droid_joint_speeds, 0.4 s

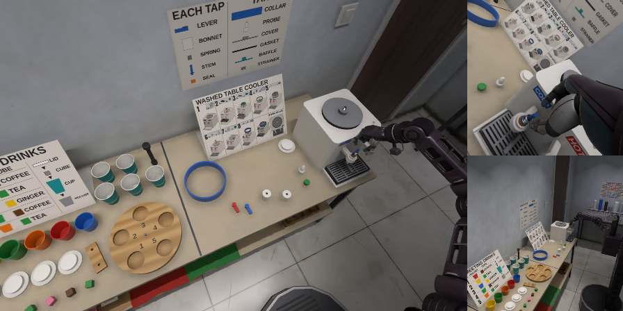R joints 108 60 -95 74 100 -66 -7, 580 -342 239, 0 0 -100, 94 34 0, 15, tips 13 20 105, 13 58 106, 6 36 62, -8 34 56, -18 33 50. Torso joints 552. Base. Camera 307 320 988, 48 -23 -85, -40 -91 2

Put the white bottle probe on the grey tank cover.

[0.01, -0.01, 0.01, -0.01, 0.00, -0.02, 0.00, 0.82, 0.000, 0.000, 0.000, 0.000, 0.003, 0.000, 0.000, 0.000, 0.000, 0.000, 0.000, 0.000, 0.000, 0.000, 0.000, 0.000, 0.000, 0.000, 0.000]
